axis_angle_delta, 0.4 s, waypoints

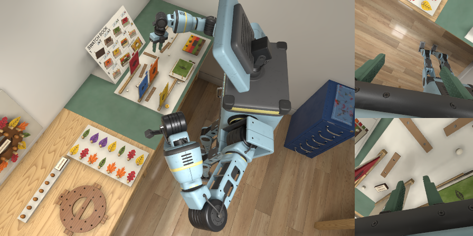R 500 -425 946, 10 19 -98, -67 -71 -20, 37. L 283 320 1229, 0 0 -100, 0 -100 0, 110. Base. Camera 260 647 2120, 2 -46 -89, -98 -16 6

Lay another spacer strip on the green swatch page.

right position: 3.2 -4.5 -7.3; rotation: -0.57 -0.31 0.76 30.4
left position: 0.0 0.0 0.0
base: 0.0 0.0 0.0
